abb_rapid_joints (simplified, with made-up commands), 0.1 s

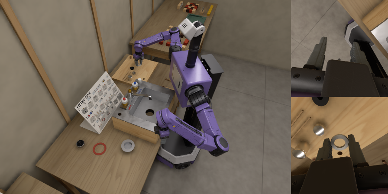R joints 89 112 77 119 55 93 -135, 315 -516 135, 1 -1 -100, -92 -40 0, 36. L joints 153 101 53 128 -14 -157 100, 340 399 327, 0 0 -100, 0 -100 0, 51. Torso joints 764. Base. Camera 540 917 1323, -13 -64 -76, -98 20 0
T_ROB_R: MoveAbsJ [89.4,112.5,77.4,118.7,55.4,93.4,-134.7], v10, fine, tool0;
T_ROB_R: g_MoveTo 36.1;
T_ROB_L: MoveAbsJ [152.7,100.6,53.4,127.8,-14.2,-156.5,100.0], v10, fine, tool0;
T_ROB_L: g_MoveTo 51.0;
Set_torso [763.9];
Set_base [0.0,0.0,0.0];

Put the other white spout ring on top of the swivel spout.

T_ROB_R: MoveAbsJ [90.7,107.5,82.3,125.4,54.4,101.8,-131.8], v300, fine, tool0;
T_ROB_R: g_MoveTo 0.3;
T_ROB_L: MoveAbsJ [152.8,100.7,53.3,127.7,-14.2,-156.5,100.0], v10, fine, tool0;
